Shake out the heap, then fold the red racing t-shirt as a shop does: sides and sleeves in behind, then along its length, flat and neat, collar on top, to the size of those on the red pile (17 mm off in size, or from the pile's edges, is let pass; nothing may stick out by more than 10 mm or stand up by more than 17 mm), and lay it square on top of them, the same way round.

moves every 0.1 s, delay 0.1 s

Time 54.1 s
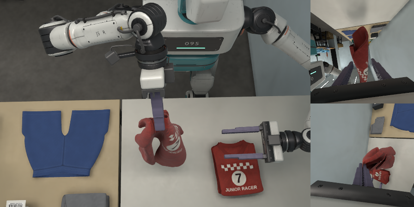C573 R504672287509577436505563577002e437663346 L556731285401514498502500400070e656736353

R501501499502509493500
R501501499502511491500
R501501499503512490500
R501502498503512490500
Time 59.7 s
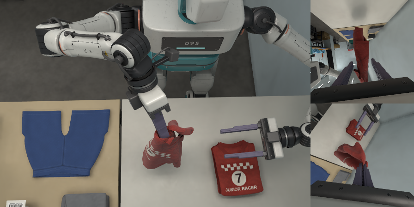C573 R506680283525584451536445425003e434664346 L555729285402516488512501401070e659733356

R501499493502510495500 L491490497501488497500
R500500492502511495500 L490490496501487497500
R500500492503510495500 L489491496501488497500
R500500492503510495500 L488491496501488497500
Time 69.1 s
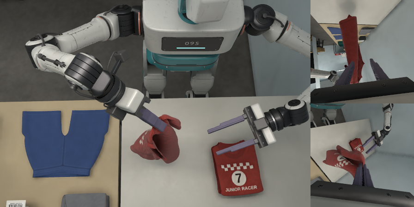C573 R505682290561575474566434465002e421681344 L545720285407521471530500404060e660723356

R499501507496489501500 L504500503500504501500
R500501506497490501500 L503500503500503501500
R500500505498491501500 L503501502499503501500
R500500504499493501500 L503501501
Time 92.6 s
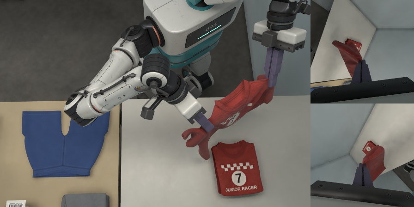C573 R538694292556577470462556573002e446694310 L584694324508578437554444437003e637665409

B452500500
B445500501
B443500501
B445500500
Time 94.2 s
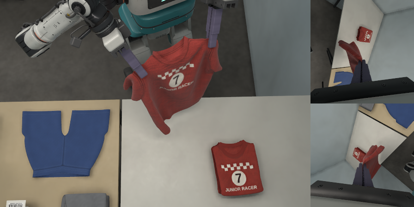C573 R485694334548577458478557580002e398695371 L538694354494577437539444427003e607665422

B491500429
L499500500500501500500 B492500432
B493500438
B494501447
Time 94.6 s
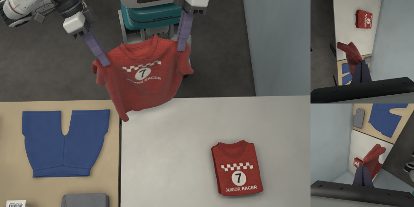C573 R458694344538577449496557582002e381695399 L514694353480577440522444420003e596665404

B495501457
R501500500 L502499500 B496500470
B498500484
R502500499
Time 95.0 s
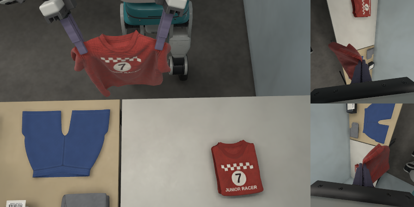C573 R445694352531577445506557582002e376695413 L502694354473577442512444418003e591666397

hold
hold
hold
hold
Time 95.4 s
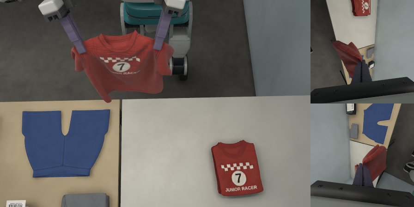C573 R445694352531577445506557582002e376694412 L502694354473577443512444418003e591666397

hold
L501500500
hold
hold
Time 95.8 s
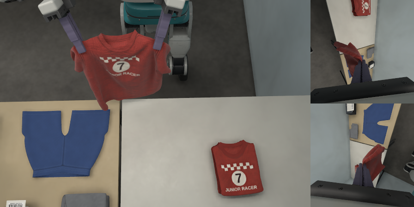C573 R445694352531577445506557582002e376694413 L502694354473577443512444418003e591666397

hold
hold
hold
hold
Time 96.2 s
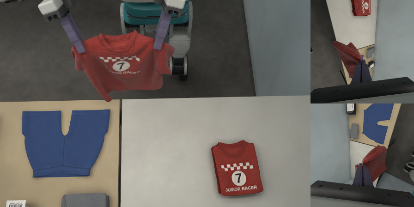C573 R445694352531577445506557582002e376694413 L502694354473577443512444418003e591666397

hold
hold
hold
hold
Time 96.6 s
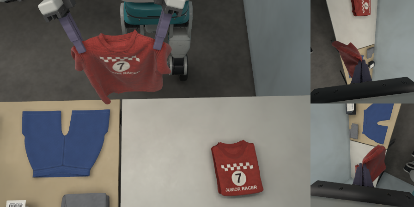C573 R445694352531577445506557582002e376694413 L502694354473577443512444418003e591666397

hold
hold
hold
hold
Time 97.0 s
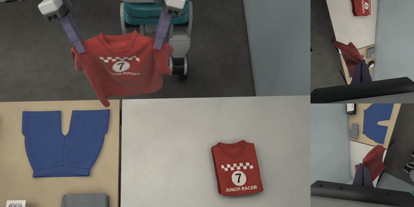C573 R445694352531577445506557582002e376694413 L502694354473577443512444418003e591666397

hold
hold
hold
hold
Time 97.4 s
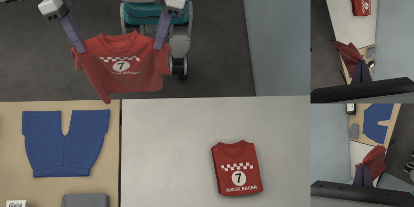C573 R445694352531577445506557582002e376694413 L502694354473577443512444418003e591666397

hold
hold
hold
hold
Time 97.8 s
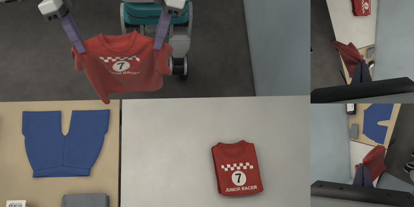C573 R445694352531577445506557582002e376694413 L502694354473577443512444418003e591666397

hold
hold
hold
hold
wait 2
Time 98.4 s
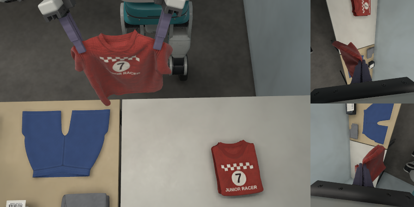C573 R445694352531577445506557582002e376694413 L502694354473577443512444418003e591666397

hold
hold
hold
hold
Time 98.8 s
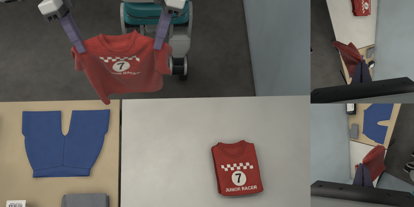C573 R445694352531577445506557582002e376694413 L502694354473577443512444418003e591666397

hold
R505500504 L505501504
R512501509501500500500 L512501508501500500500
R520502514502500500500 L520502514502501500500
R525504518502500500500 L525504518502501500500
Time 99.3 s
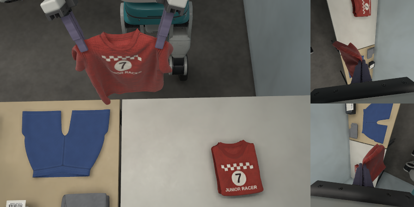C573 R449694355531578445506556583002e378693411 L505694357473578443512444418003e596667398

R530506522502500500500 L529507521503501500500
R532508524503500500500 L532509523
R531511523504500500500 L532511522503501499500
R529513522504500500500 L529513521504501499500e526512516
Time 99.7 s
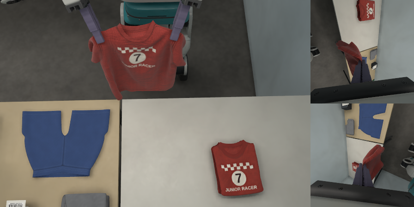C573 R462697364531580448506553585002e383688406 L519697366472579446511446416003e609673404

R526514519503499500500e511489493 L525514518504500499500e524511516
R522514517503499500500 L521515516504500500500
R517515514503500500500 L516516513504501500500
R513516510503500500500 L512517509503501499500
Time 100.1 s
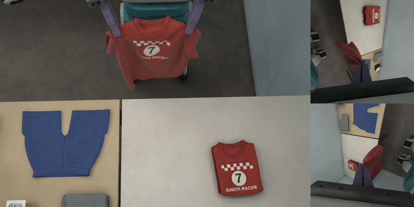C573 R473703373530582452506549587002e387684403 L529704374471582450510451413003e619678410

R507518506504500500500 L506518506504501499500
R503519504505499500500 L502519503505501500500
R500522502505499500500 L500522501505501500500
R499525501506499500500 L500526501505501500500
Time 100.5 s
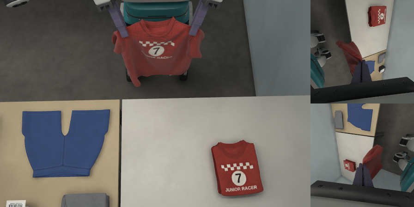C573 R476712375531585457505544590002e387687401 L532712376471585456509457410003e621683410

R500529501506499500500 L500529502506501500500
R500532501505500500500 L500532502506501500500
R500534501505500500500 L500534501505501500500e505513499
R500535502506499500500 L500535501505501500500e505513500
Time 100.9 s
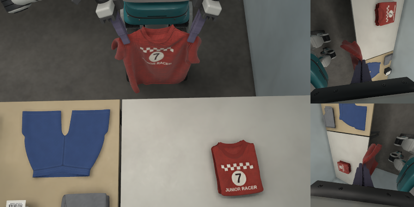C573 R476725376531588464504536593002e385694400 L532726377471588464507464407003e623689409

R500536501506499500500e494516501 L500537501506501500500e505515498
R500537500505499500500e495516501 L500537501506500500500
R499537501505499500500e496517501 L500536500505500500500
R499537501505499500500e497517501 L500536500505501500500
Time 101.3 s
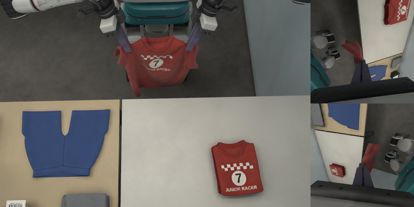C573 R476742376531591473503528596002e382702400 L532742377470591472507472404003e625696407

R500535501505499501500 L500534501505501500500
R500533500506499501500 L501533500505501500500
R500533498505499500500 L501533498505501500500
R500533495504500500500 L500533495505501500500
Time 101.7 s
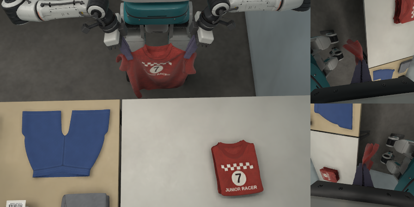C573 R476757376531593481501520598002e382710400 L532758377470593480505480402003e625703406

R500533492504500500500 L500533492504500500500
R500533489504499500500 L500533489504500500500
R500531486504499500500 L501531486504501500500e497512494
R500528485504500500500 L501527484503501500500e496508494
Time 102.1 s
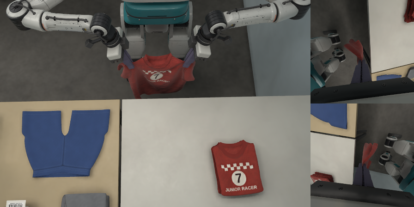C573 R476772372531594488500513599002e383717398 L532773373470594487504487401003e624710403

R500523484503500500500 L500522484503500500500
R500519482503499500500 L500518483503500500500
R500515480503499500500 L500515480503500500500
R501513478503500500500e509502491 L501513478503500500500
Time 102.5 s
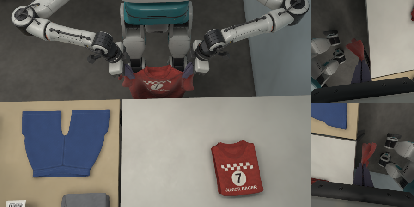C573 R476783364531595493499507600002e385722396 L532783365470595492503492400003e621714399

R501511475502500500500 L501512475
R501510472502500500500 L501510472502500501500
R500509469502500500500 L501509469502501501500
R500507467502500500500 L501507467502501500500
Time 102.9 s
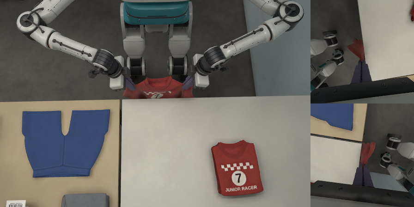C573 R476788352531595497499503600002e391723391 L532788354469595496503497400003e616716394

R501505468 L500505469502500500500
R501503472501500500500 L500503472501500500500
R500502478501500500500 L501501478
R500501484 L501500485501500500500
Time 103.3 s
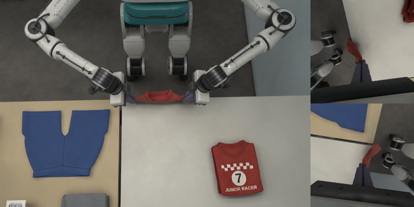C573 R477790339531595500498500600002e397724386 L532790340469595499502500400003e610718389

R500500492 L500500492
hold
R500499500 L500500500
hold
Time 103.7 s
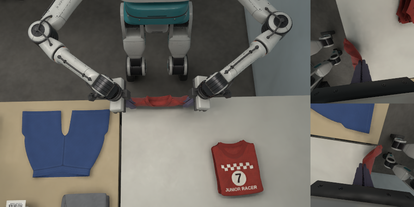C573 R477790336531595500498500600002e398725385 L532790337469595500502500400003e609718388

hold
hold
hold
hold
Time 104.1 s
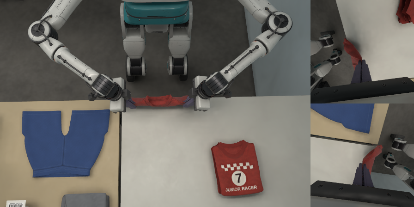C573 R477790336531595500498500600002e398724385 L533790337469595500502500400003e609718388

hold
hold
hold
hold
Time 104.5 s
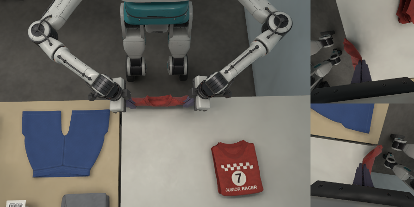C573 R477790336531595500498500600002e398724385 L533790337469595500502500400003e609718388

hold
hold
hold
hold
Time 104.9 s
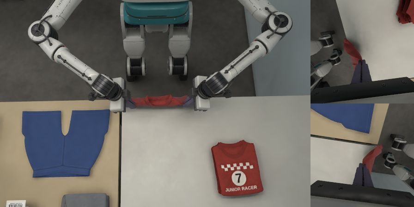C573 R477790336531595500498500600002e398724385 L533790337469595500502500400003e609718388

hold
hold
B505500500
B518500500
B534500500
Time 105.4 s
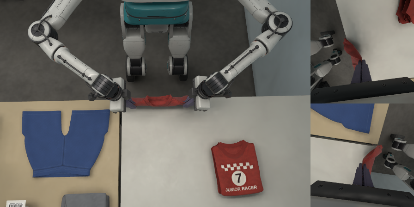C573 R477789335531595500498501600002e398724382 L533790336469595499502500400003e609718385

B544500500
B544500499
B536500499
B522500500
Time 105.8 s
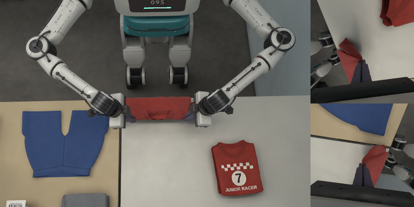C573 R477790316531595500498500600002e399724364 L533790317469595500501501400003e609718366

hold
hold
B499500500
B502500500
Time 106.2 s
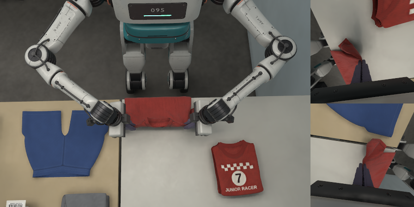C573 R477790313531595500498501600002e399724362 L533790314469595500502500400003e609718364

B504500500
B505500500
B505500500
B506500500
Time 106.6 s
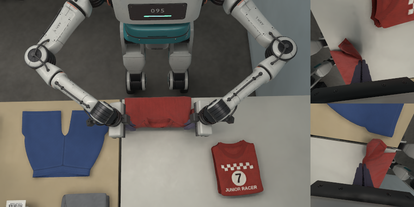C573 R477790311531595500498500600002e399724360 L533790312469595500502500400003e609718362

B507500500
B508500500
B508500500
B509500500
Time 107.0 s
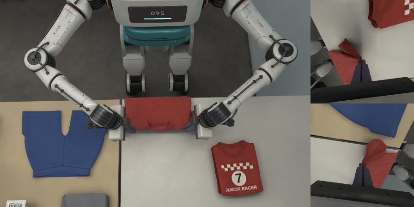C573 R477790308531595500498500600002e399724356 L533790309469595500502500400003e609718359

B509500500
B509500500
B510500500
B510500500
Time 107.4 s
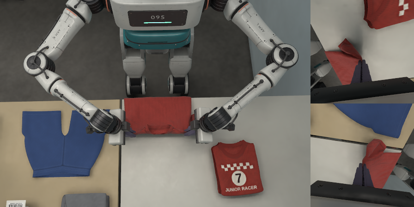C573 R477790304531595500498500600002e399724352 L533790305469595500502500400003e609718355

B510500499
B511500499
B511500500
B510500500
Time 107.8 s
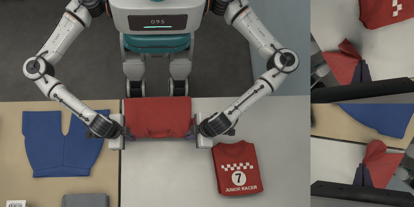C573 R477790299531595500499500600002e399724348 L533790300469595500501500400003e609718350

B510500500
B510500500
B510500500
B510500500
